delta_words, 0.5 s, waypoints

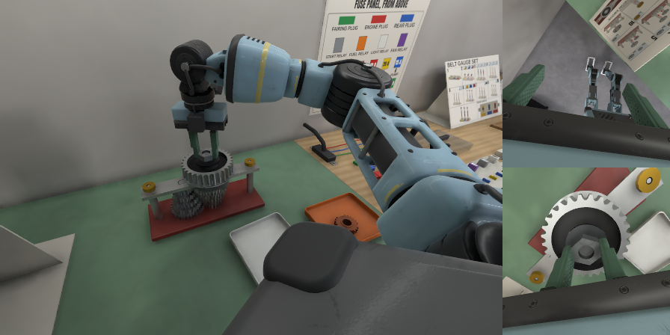R -111 307 490, 1 100 1, 99 0 -11, 35. L -414 94 -107, 0 100 0, 59 0 81, 110. Base. Head -54 36. Camera 492, 0 58 81, 100 0 0

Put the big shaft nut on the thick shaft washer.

R down 1 cw 62 tipleft 1 close 35 L right 0 B500500500 E500500
